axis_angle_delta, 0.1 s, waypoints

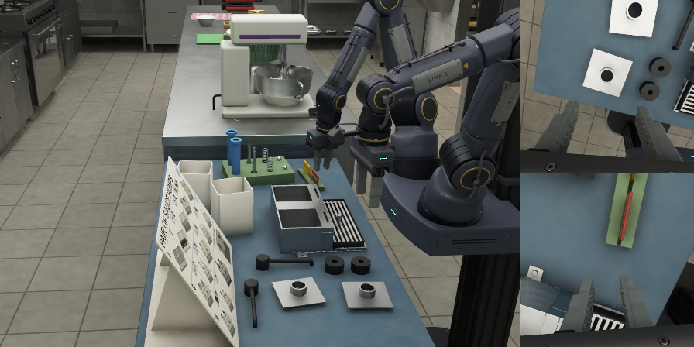R 334 -192 107, 5 -10 -99, -90 -43 0, 26. L 341 352 270, 0 0 -100, 18 -98 0, 58. Base. Camera 668 1473 820, -8 -91 -40, -100 8 1

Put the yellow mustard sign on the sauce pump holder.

right position: 0.7 -5.9 0.0; rotation: 0.31 0.17 -0.94 6.4
left position: 0.0 0.1 0.0; rotation: 1.00 0.01 0.09 0.1
base: 0.0 0.0 0.0
